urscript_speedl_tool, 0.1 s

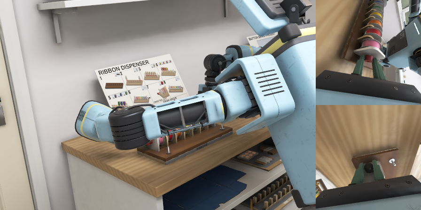R 171 465 1403, -14 98 -15, 67 -1 -74, 25. L -81 464 1182, 86 50 10, 47 -70 -53, 24. Base. Camera 523, -2 28 96, 100 8 0

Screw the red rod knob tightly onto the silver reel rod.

speedl(in_tool([0.000, 0.000, 0.000, 0.00, 0.00, 0.00]), a=5) # right
rq_move(223) # right
speedl(in_tool([-0.002, 0.006, -0.003, 1.22, 0.01, 1.23]), a=5) # left
rq_move(222) # left
set_base([0.000, 0.000, 0.00])
